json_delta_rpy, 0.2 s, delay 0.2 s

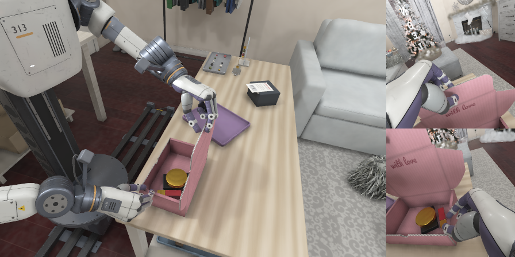R 549 -125 83, 6 79 -61, 100 -8 0, 5, tips 15 32 124, 16 60 125, 6 44 74, -10 40 66, -21 39 59. L 646 4 264, 38 -34 -86, -93 -13 -35, 3, tips 15 -34 123, 16 -60 124, 6 -44 74, -10 -40 65, -21 -39 59. Base. Camera 786 -385 638, -29 68 -68, 90 44 6

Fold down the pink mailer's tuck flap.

{"right": {"grip": 0.06, "index": {"index_x": -0.3, "index_y": 1.2, "index_z": 0.2}}, "left": {"grip": 0.00, "thumb": {"thumb_x": 0.0, "thumb_y": -1.1, "thumb_z": 0.1}, "index": {"index_x": 0.1, "index_y": 2.1, "index_z": 0.3}}}
